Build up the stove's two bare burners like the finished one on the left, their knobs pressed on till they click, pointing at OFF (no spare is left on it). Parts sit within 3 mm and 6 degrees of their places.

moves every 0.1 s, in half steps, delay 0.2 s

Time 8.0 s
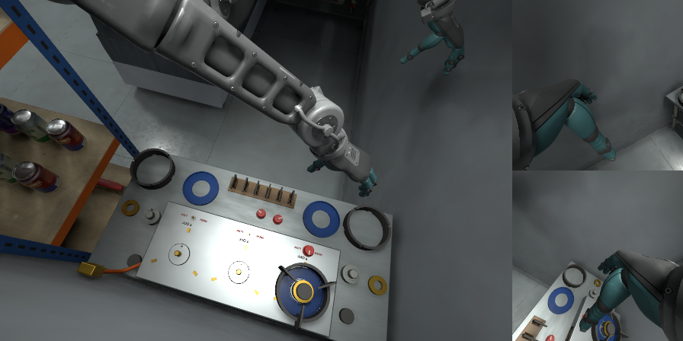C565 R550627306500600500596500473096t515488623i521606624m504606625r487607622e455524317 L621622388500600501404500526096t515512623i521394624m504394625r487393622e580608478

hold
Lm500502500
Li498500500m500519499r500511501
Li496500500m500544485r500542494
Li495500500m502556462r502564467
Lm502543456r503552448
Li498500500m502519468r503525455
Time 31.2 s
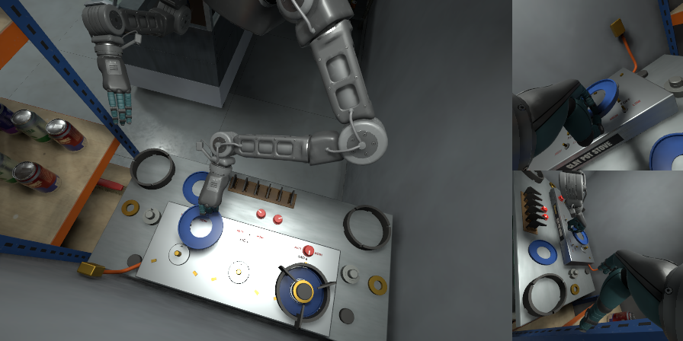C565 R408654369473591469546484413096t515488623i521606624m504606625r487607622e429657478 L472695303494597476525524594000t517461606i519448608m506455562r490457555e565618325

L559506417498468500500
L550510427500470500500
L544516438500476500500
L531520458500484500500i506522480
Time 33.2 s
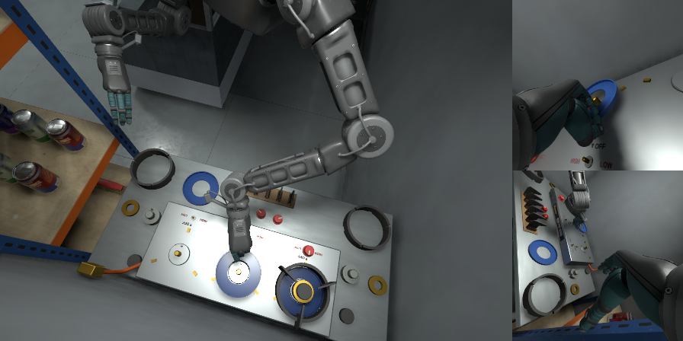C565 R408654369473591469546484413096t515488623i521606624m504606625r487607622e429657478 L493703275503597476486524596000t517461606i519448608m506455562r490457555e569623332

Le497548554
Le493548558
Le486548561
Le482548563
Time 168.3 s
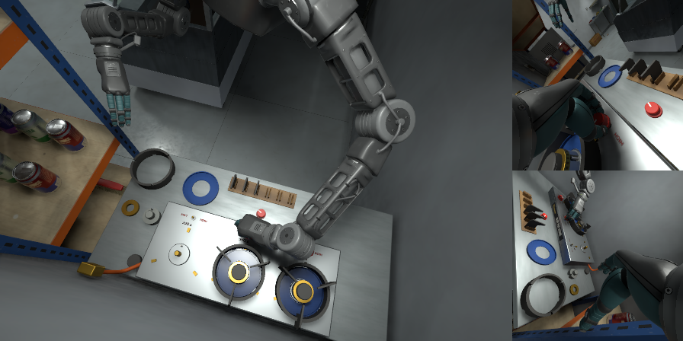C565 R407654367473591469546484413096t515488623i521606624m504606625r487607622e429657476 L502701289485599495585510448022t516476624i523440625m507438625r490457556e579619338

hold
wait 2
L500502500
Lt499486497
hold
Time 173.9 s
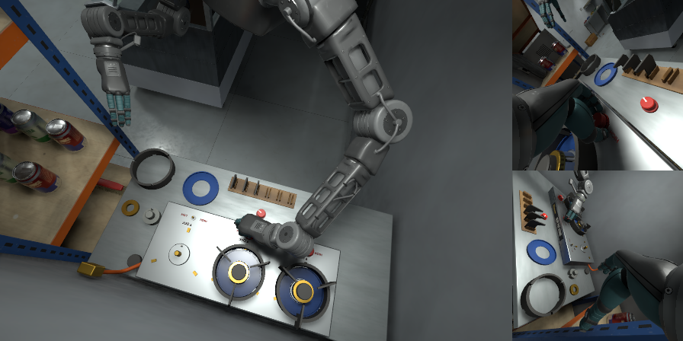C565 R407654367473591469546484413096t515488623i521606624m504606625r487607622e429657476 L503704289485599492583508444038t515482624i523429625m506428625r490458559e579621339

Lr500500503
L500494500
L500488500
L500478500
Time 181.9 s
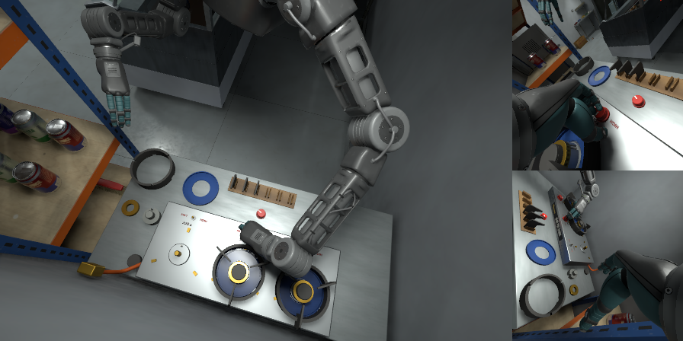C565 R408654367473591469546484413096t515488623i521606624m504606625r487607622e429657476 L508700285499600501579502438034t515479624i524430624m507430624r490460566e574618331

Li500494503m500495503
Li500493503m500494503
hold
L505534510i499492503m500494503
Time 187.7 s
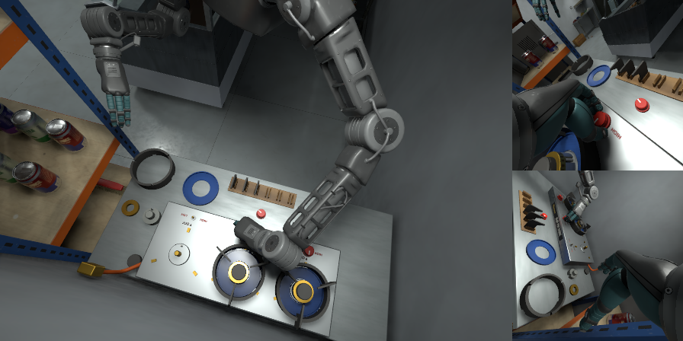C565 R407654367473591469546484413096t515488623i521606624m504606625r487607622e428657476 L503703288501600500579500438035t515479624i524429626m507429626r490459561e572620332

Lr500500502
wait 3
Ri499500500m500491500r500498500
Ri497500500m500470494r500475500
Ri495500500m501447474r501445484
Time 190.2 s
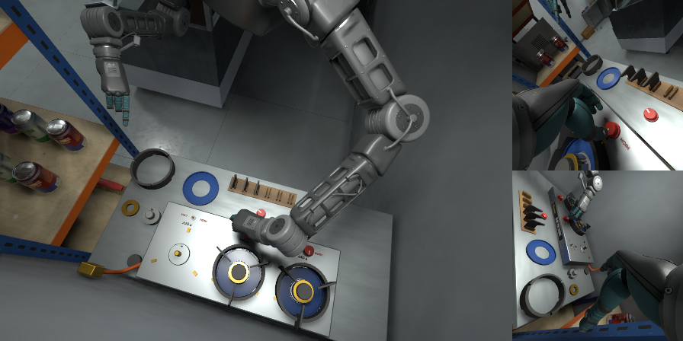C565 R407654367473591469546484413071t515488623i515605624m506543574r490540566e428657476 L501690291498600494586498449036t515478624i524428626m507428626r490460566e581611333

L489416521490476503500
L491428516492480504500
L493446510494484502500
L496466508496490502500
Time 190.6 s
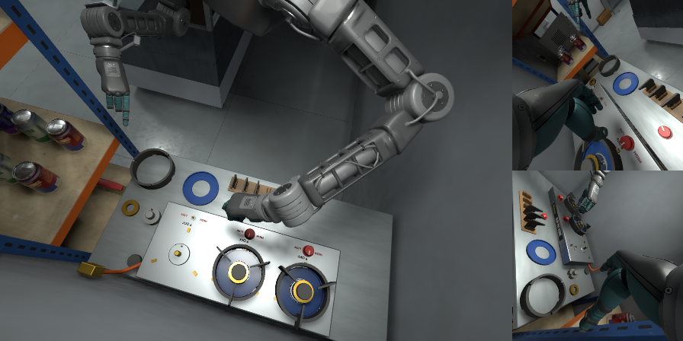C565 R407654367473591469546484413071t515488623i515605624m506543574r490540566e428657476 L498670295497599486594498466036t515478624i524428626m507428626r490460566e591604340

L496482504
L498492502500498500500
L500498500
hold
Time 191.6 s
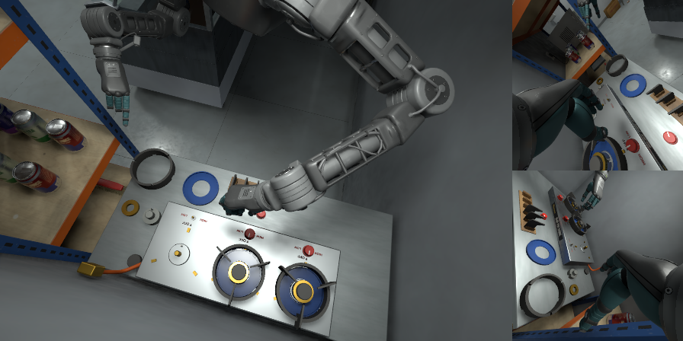C565 R407654367473591469546484413071t515488623i515605624m506543574r490540566e428657476 L497664296497599483596498473036t515478624i524428626m507428626r490460566e593605345

B500500528
B500500539
B500500549
B500500557
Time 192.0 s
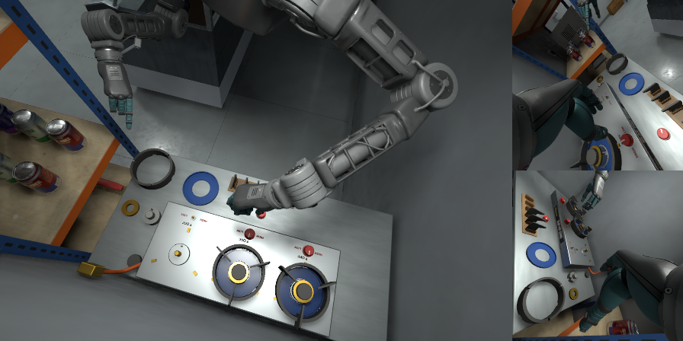C565 R411654363474591468551484415071t515488623i515605624m506543574r490540566e427657473 L504664297498599483597498477036t515478624i524428626m507428626r490460566e598605350

B500500563
B500500569
B500499574
B500499577
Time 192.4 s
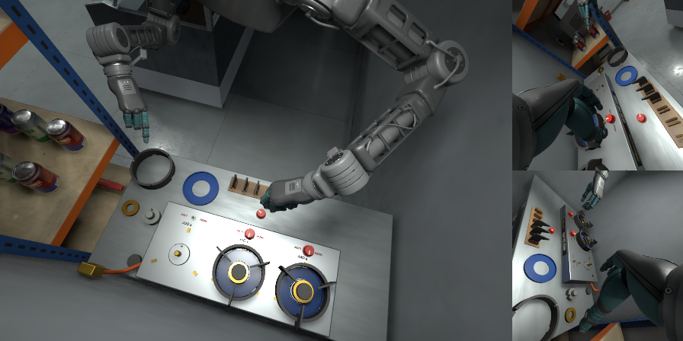C565 R424654350480591464564485425071t515488623i515605624m506543574r490540566e421657461 L527664301501599483600498494036t515478624i524428626m507428626r490460566e611605369

B500500579
B500500579
B500500578
B500500575
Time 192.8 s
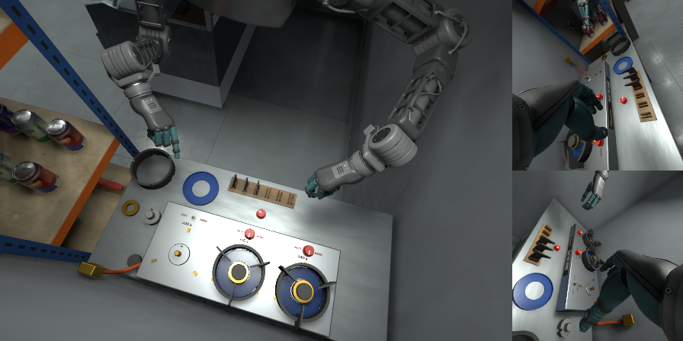C565 R445654337489591461580485441071t515488623i515605624m506543574r490540566e417657444 L557664312504599484599498517036t515478624i524428626m507428626r490460566e623605398

B500500571
B500500566
B500500559
B500500551
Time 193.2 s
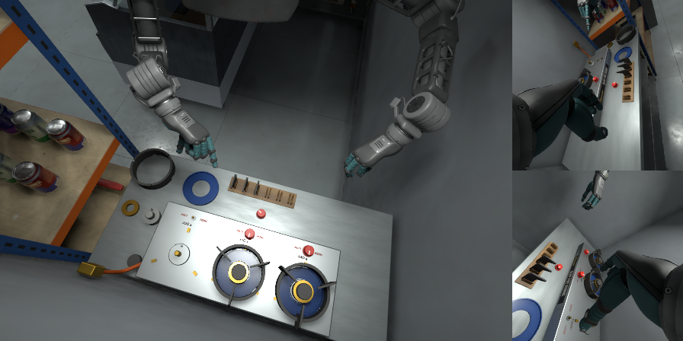C565 R469654329498591459591485461071t515488623i515605624m506543574r490540566e417657427 L583663330508599485592498539036t515478624i524428626m507428626r490460566e628605429

B500500543
B500500533
B500500522
B500500512
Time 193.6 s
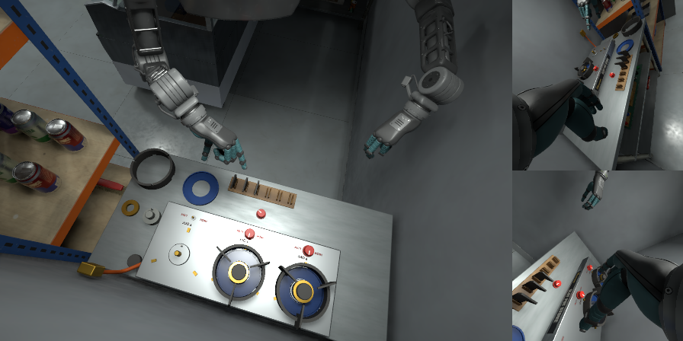C565 R487654327505591459596485476071t515488623i515605624m506543574r490540566e420657415 L599664347510599487585498553036t515478624i524428626m507428626r490460566e627605451

hold
hold
hold
hold
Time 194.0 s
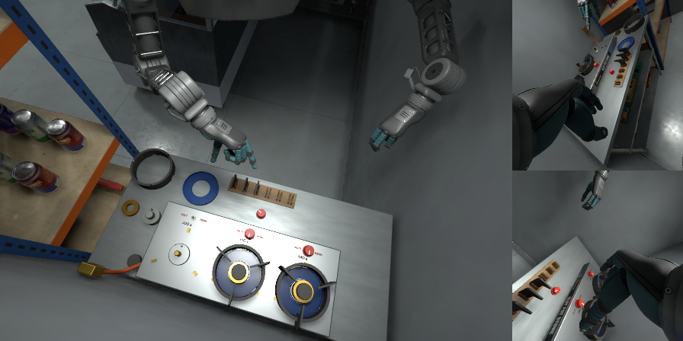C565 R492654327506591460597485481071t515488623i515605624m506543574r490540566e421657412 L603664351511599487582498557036t515478624i524428626m507428626r490460566e627605457

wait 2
Rt500501501i500498501
R498504502500502500500t500512501i500483499e490498499
R496508502e478496501
R490514503502504498500t500514501i500486496e470496504
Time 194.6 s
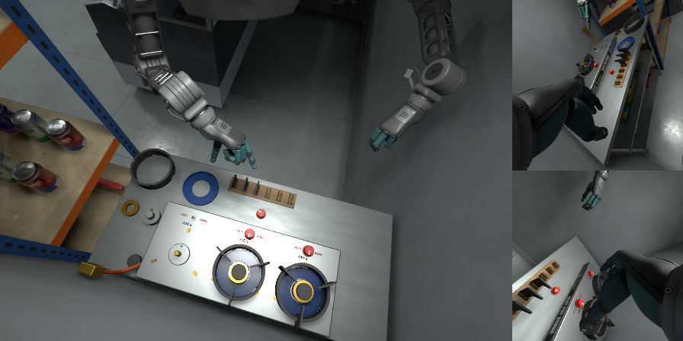C565 R492654327506591460597484480070t515488623i515604624m506543574r490540566e421657412 L603664351511599487582498557036t515478624i524428626m507428626r490460566e627605457

R486522507504508498500i501487483e475498515
R481530509504512498500t500504498i501489485
R479536511504514496500t500506493i501491488
R473546514506516496500t501510486i501491497
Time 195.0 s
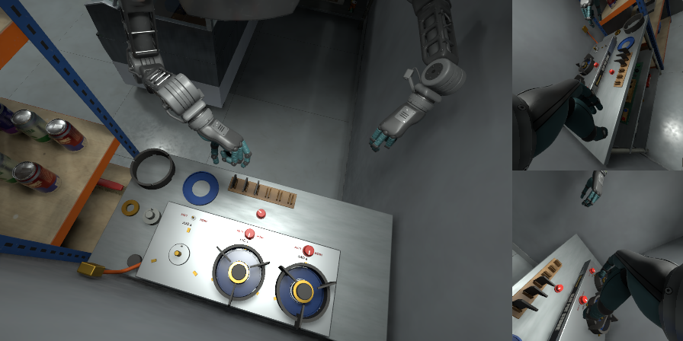C565 R489658328505592461596484475043t515503625i516580615m506543574r490540566e416656414 L603664351511599487582498557036t515478624i524428626m507428626r490460566e627605457

R469552516506518496500t500510484i501488500
R467552516506518494500t500510487i501488500
R467554516506518494500t501509494i501495500
R467554514506520494500t501510498i500496500
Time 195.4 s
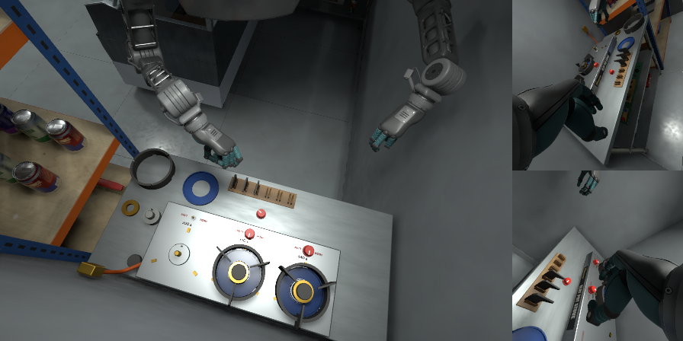C565 R483668331504594465591482463026t516515610i517568608m506543574r490540566e413656424 L603664351511599487582498557036t515478624i524428626m507428626r490460566e627605457

R467554516506520494500t501511500i500497500e505492556
R467554516506520494500e507490554
R467554516506520494500t500503499i500497498e505488550
R467554516506518494500t501506496i502489494m500501498r500500498e503488546
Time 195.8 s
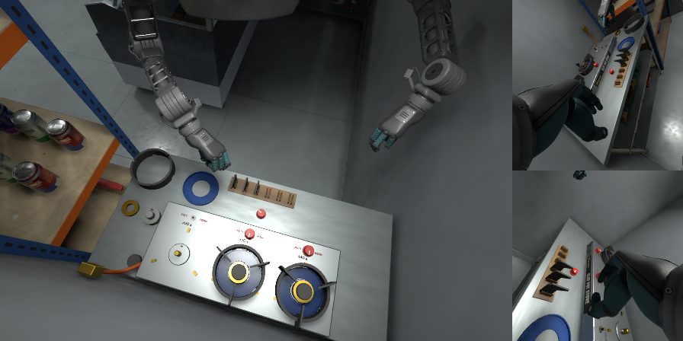C565 R476680335503595469584480449011t517527607i518563608m506543574r490540566e412654437 L603664351511599487582498557036t515478624i524428626m507428626r490460566e627605457

R467556518504518494500t501502500i500499500m500501500r499500500
R467554516504520494500t501502500r500500501e496486538
R467554516504520492500i499506503r500500501e478484527
R467554516504520492500e483486525
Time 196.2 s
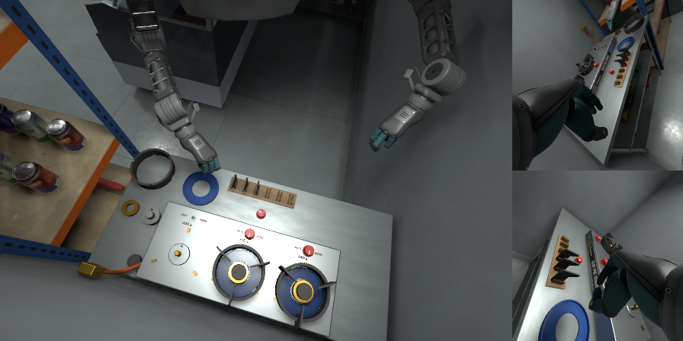C565 R469692338504596473574479436003t518532605i519557606m506544573r490540565e413652447 L603664351511599487582498557036t515478624i524428626m507428626r490460566e627605457

R465554516504520492500e498488528
R467554518504520492500
R467554516502518492500
R467554516502518492500
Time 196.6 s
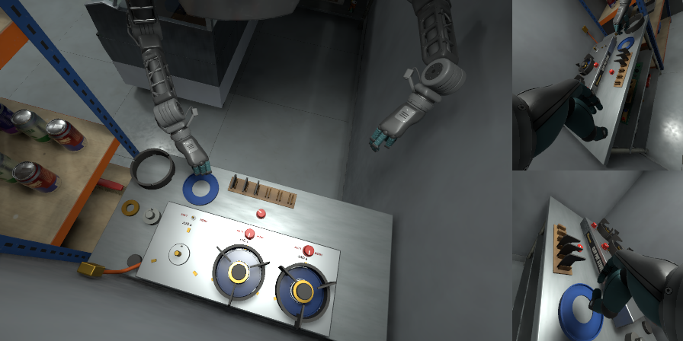C565 R461703342506597476562478425006t518532606i518562608m506544574r490540566e410649453 L603663351511599487582498557036t515478624i524428626m507428626r490460566e627605457

R467552516502520492500
R473546514502518494500e501496512
R477540513502514494500e490496503
R479532509502512496500e490496501
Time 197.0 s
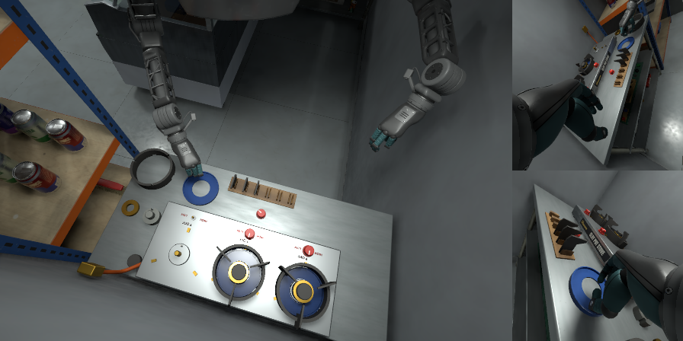C565 R455715345508597477549476416006t518532606i518562608m506544574r490540566e411647457 L603664351511599487582498557036t515478624i524428626m507428626r490460566e627605457

R482526507500510496500e498498502
R490518505500506498500
R494510504500504498500
hold
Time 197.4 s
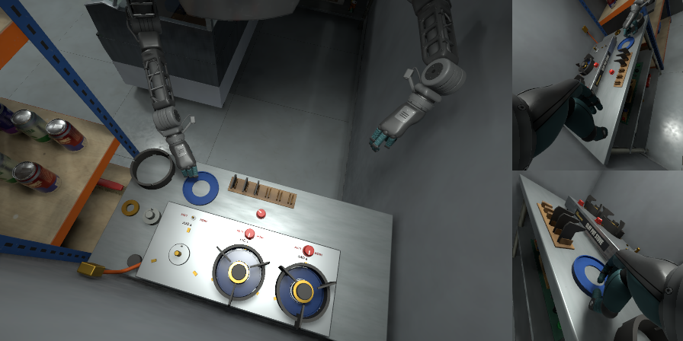C565 R450722347510597478541476412006t518532606i518562608m506544574r490540566e410646458 L603664351511599487582498557036t515478624i524428626m507428626r490460566e627605457

R498502500
hold
hold
hold
Re477496491
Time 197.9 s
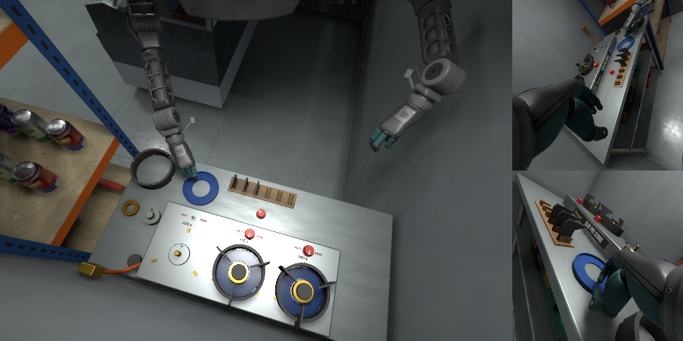C565 R450723348510597477540475412006t518532606i518562608m506544574r490540566e410646458 L603664351511599487582498557036t515478624i524428626m507428626r490460566e627605457

Re455494481
Re449492477
R502498498e451492477
Re455490475
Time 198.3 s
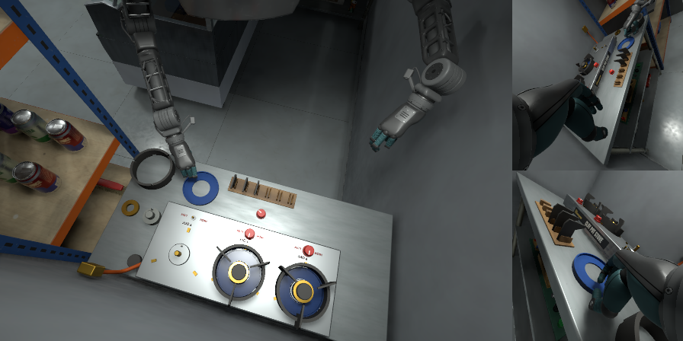C565 R450723348510597478540476412006t518532606i518562608m506544574r490540566e405645456 L603664351511599487582498557036t515478624i524428626m507428626r490460566e627605457

Re457490475
Re459490474
R500500500e460490472
Re462488470
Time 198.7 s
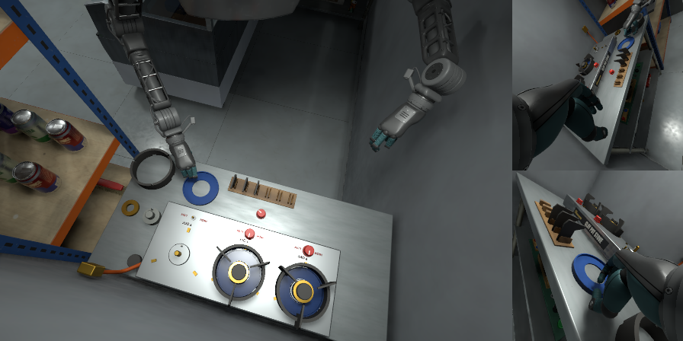C565 R450723348510597478540476412006t518532606i518562608m506544574r490540566e395643451 L603664351511599487582498557036t515478624i524428626m507428626r490460566e627605457

R502498498e462488468
Re464488466
Re464486464
R502500500e464484460
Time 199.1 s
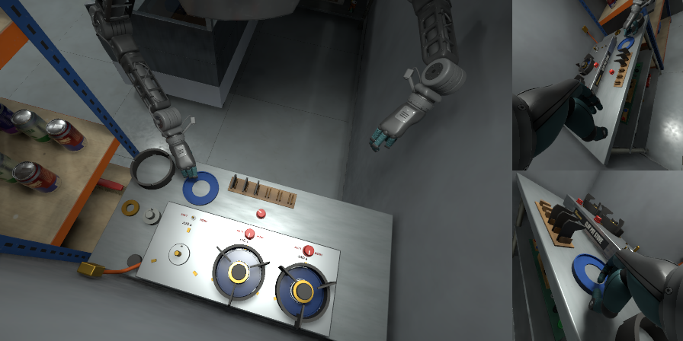C565 R450723348510597478540476412006t518532606i518562608m506544574r490540566e387641445 L603664351511599487582498557036t515478624i524428626m507428626r490460566e627605457

Re464484458
R500500498500500498500e476488471
Re489494487
hold
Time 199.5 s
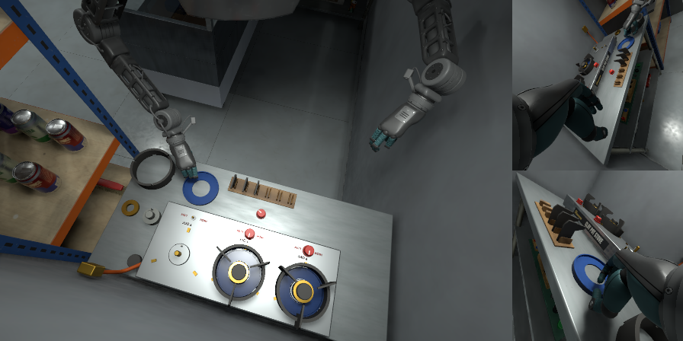C565 R450723348509597478540476412006t518532606i518562608m506544574r490540566e380638437 L603664351511599487582498557036t515478624i524428626m507428626r490460566e627605457

hold
hold
hold
R502504500
R502510500500498500500
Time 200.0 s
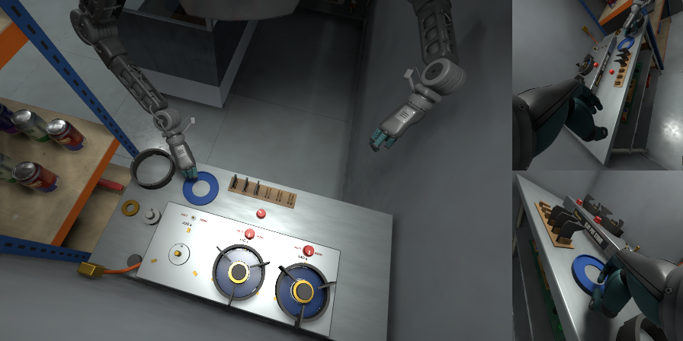C565 R450723348510597478540476412006t518532606i518562608m506544574r490540566e378637435 L603664351511599487582498557036t515478624i524428626m507428626r490460566e627605457

R504512500
R502510498500498500500
R502510500
R500508500
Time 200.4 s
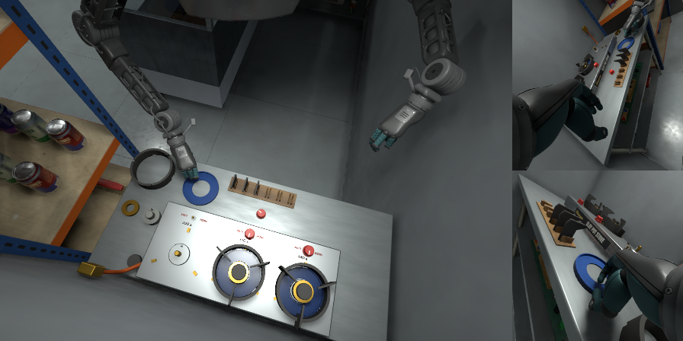C565 R450725348510597478541476412006t518532606i518562608m506544574r490540566e379638435 L603664351511599487582498557036t515478624i524428626m507428626r490460566e627605457

R500508500
R500508500
R500508500
R500510500
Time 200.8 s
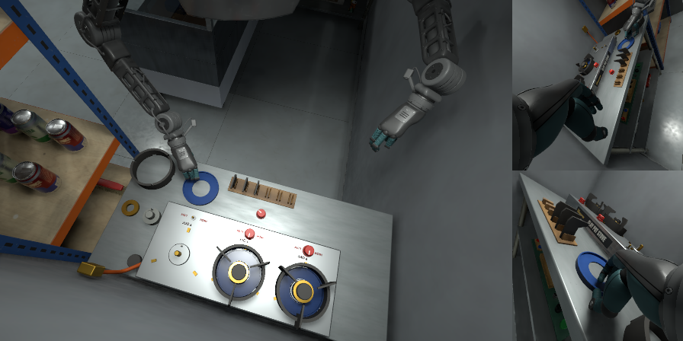C565 R451727348510597478542476412006t518532606i518562608m506544574r490540566e380639435 L603664351511599487582498557036t515478624i524428626m507428626r490460566e627605457

R500510500
R500500500t500500501
hold
Rt499500501
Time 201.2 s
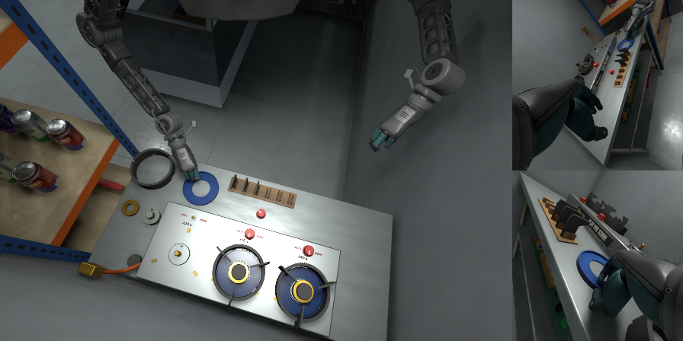C565 R451728348510597478542476412006t518532606i518562608m506544574r490540566e381640435 L603664351511599487582498557036t515478624i524428626m507428626r490460566e627605457

hold
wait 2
Rt500504500i500496500
R500502500t500505500i500495500
R500504500
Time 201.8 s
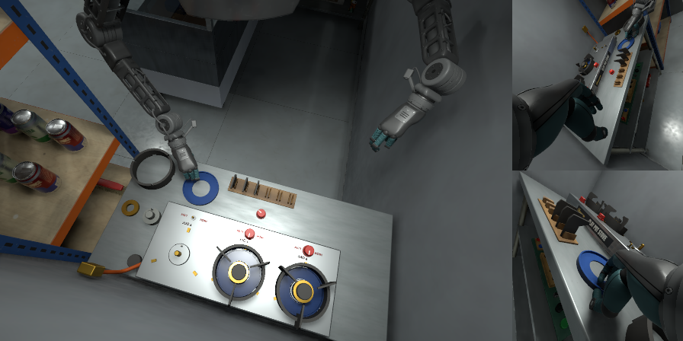C565 R451728348510597478542476412006t517532607i518562608m506544574r490540566e381640435 L603664351511599487582498557036t515478624i524428626m507428626r490460566e627605457

Ri501495500
R500504500i501495500
R500504498t500502500i501495500
Rt501502498i501496498
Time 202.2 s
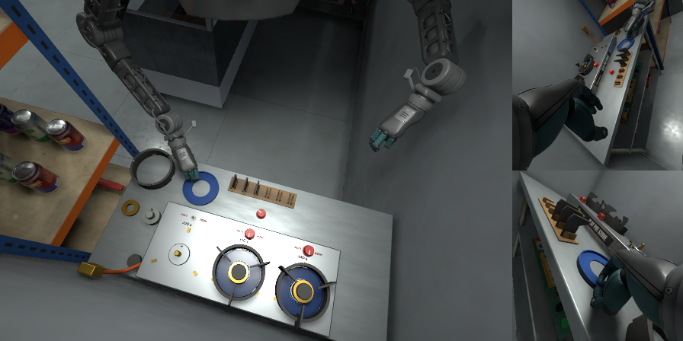C565 R450728348510597478542476412000t517536607i519556608m506544574r490540566e381640435 L603664351511599487582498557036t515478624i524428626m507428626r490460566e627605457

Rt502512492i502488492m500500498r500500498
Rt503521485i504482485m500500497r500500497
Rt503523482i504480483m500500497
Rt504524483i505479483m500500497r500500497
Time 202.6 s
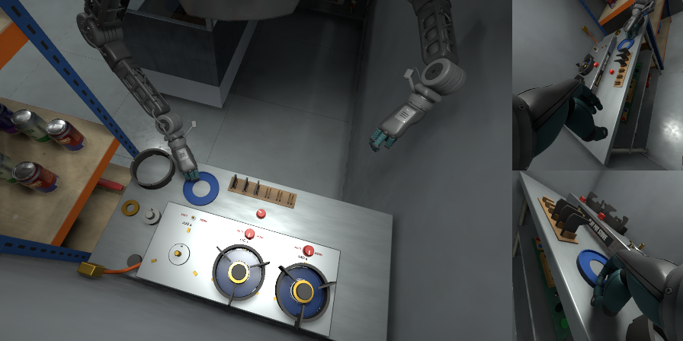C565 R450728347510597478542476412000t518538606i520552606m506544573r490540565e381640435 L603664351511599487582498557036t515478624i524428626m507428626r490460566e627605457

Ri505478483m500500497r500500497
R500502500t504524482m500500497
Ri505478482m500500497r500500497
hold
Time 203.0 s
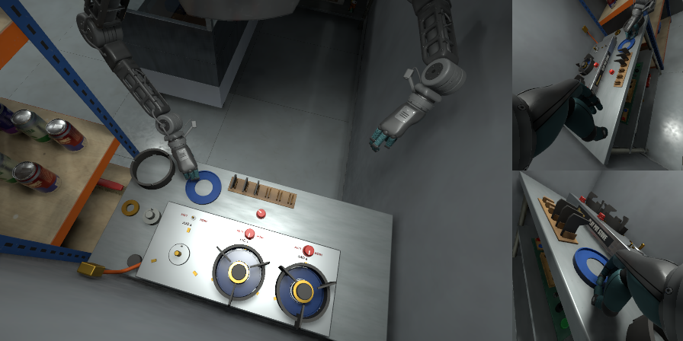C565 R451728347510597478542476412000t517538606i519552607m506544569r490540561e381640435 L603664351511599487582498557036t515478624i524428626m507428626r490460566e627605457

Ri505478481m500500497r500501497
R500502502
R500494502m500500497r500501498 L500500500
R500482502
R502462500 L498500498
R500444498m500501499r500501499 L498500496
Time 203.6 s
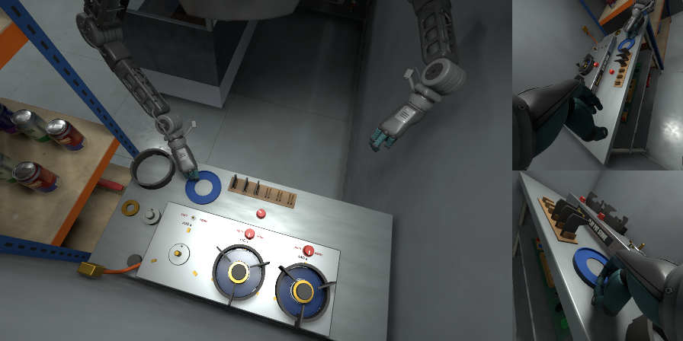C565 R450728348510597479542476412000t517538606i519551607m506544565r490541557e381639435 L603664351511599487582498557036t515478624i524428626m507428626r490460566e627605457

R500426498 L498500494
R500416498 L496500494
R502416498498500500500 L496500494
R502420496498502500500e465464482 L496500494
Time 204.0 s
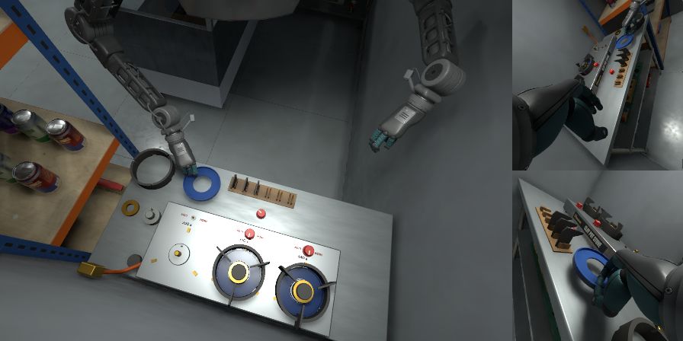C565 R450716348510597478542476412000t517538607i519551608m506545563r490542556e375634434 L603664351511599487582498557036t515478624i524428626m507428626r490460566e627605456

R503432488500508500500e479478481 L496500494
R504446474500514500500 L494500492
R506468460500522500500 L497500490
R509486450498530500500 L497500490
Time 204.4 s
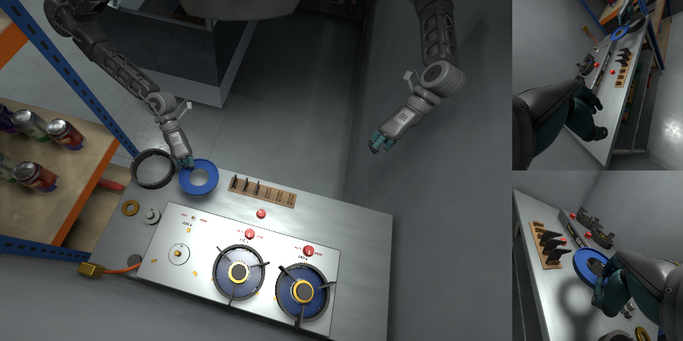C565 R450700346509597478539476411000t517538607i519551608m506545563r490542556e368627430 L602664349511599487582498557036t515478624i524428626m507428626r490460566e628604454

R509496442498534498500 L495500488
R509500440500536498500 L495500490
R508502438500536500500 L493502490
R508502438498536502500e576554476 L495502490
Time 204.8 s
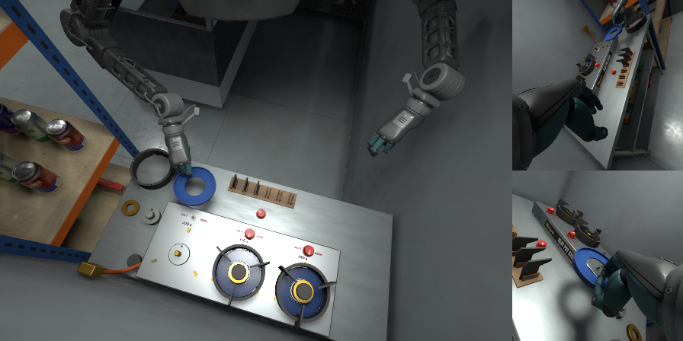C565 R452695336505597476520476405000t517538607i519551608m506545563r490542556e376636429 L601664347511599487582498557036t515478624i524428626m507428626r490460566e629603452

R510502438498538500500e578548470 L495500488
R510502438500538500500 L493500488
R508502438500536500500 L493500490
R508502438500536500500 L495500490
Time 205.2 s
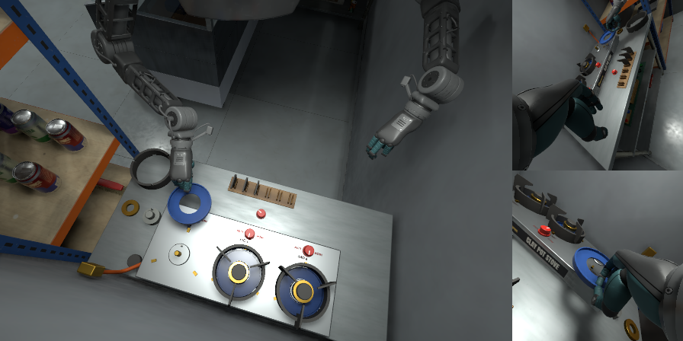C565 R454696323498597476494476403000t517538607i519551608m506545563r490542556e392648424 L599664345511599487582498557036t515478624i524428626m507428626r490460566e631601449

R507502440500536500500 L495500490
R510502438498536500500 L495500488
R510502438498536500500e570508436 L495502490502500500500
R512502439500536500500e551496419 L494500492
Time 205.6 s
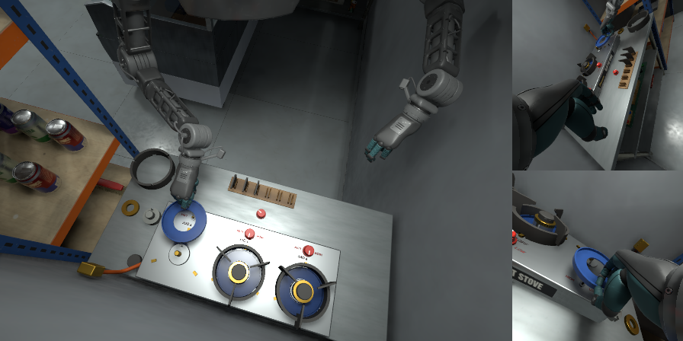C565 R456696309492597478468477408000t517538607i519551608m506545563r490542556e411655415 L598664342511599487582498557036t515478624i524428626m507428626r490460566e632599445

R512500439500536500500e540484406 L494500492
R510502438500536500500e536474406 L494500492
R509508446500532500500e537472418 L496500494
R507512454500526500500e542476438 L496500496
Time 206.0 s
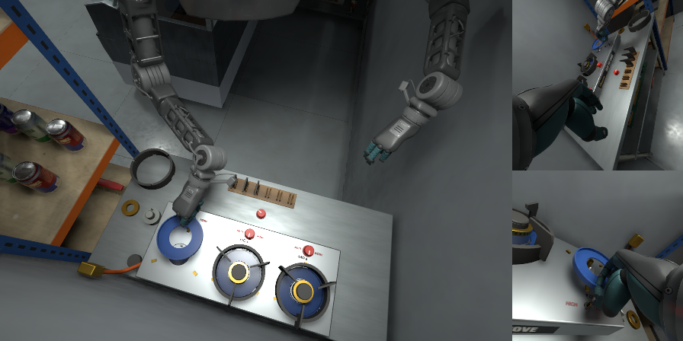C565 R458697296486597481444476421000t517538607i519551608m506545563r490542556e423655399 L597664340511599488582497557036t515478624i524428626m507428626r490460566e633596442

R504518468500518500500e538482460 L498500496
R505520480498512500500e529488476 L498500496
R502518492
R500514498 L498502500
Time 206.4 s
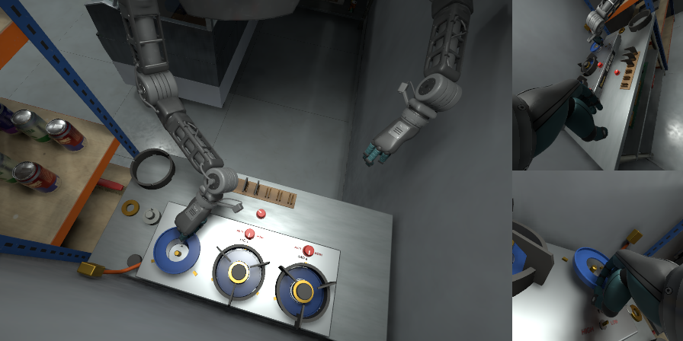C565 R459699286482597484429476433000t517538607i519551608m506545563r490542556e431649385 L596664339511599488582497557036t515478624i524428626m507428626r490460566e634594440

hold
R500502500
hold
hold
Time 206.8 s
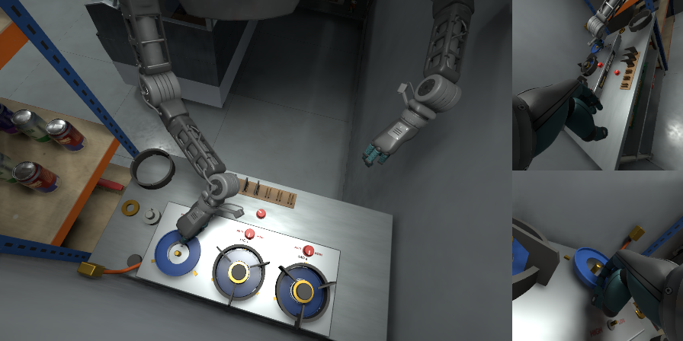C565 R459703285482597484427476435000t517538607i519551608m506545563r490542556e433649383 L596664339511599488582497557036t515478624i524428626m507428626r490460566e634594439

R500504502
R500510500496500502500
R500516500
R500520502496500500500
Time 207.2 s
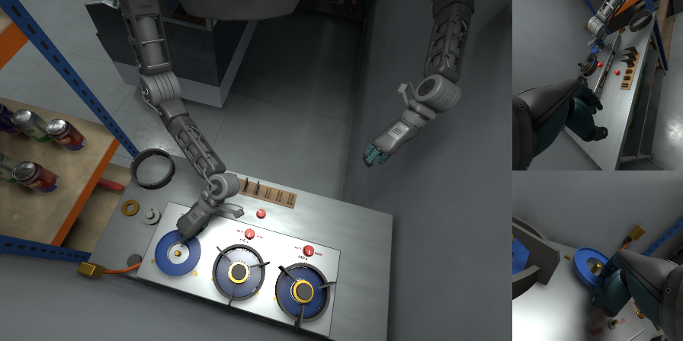C565 R459703285482597484428476435000t517538607i519551608m506545563r490542556e433649383 L596664339511599488582497557036t515478624i524428626m507428626r490460566e634594440

R500518500
R500514500
R500508498
R498504496
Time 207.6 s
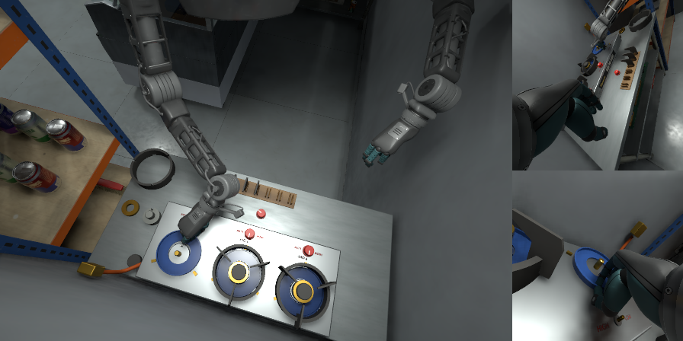C565 R459707285482597482427474436000t517538607i519551608m506545563r490542556e434649384 L596664339511599488582497557036t515478624i524428626m507428626r490460566e634594440

R496504496
R496502496500500498500
R498500498504500496500
R498500500506500496500
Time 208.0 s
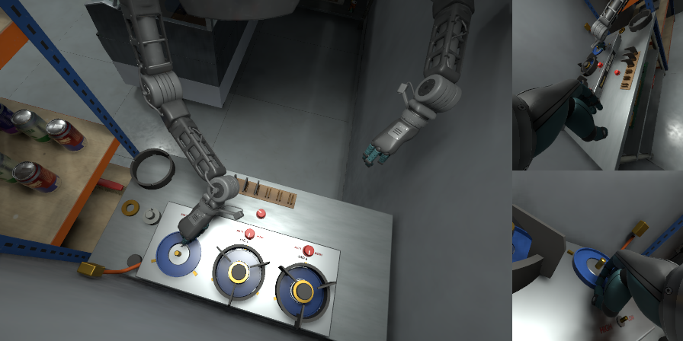C565 R459708284482597481427474436000t517538606i519551608m506545563r490542556e434649383 L596664339511599488582497557036t515478624i524428626m507428626r490460566e634594440

R500500500506500496500
R500502500504500496500
hold
hold
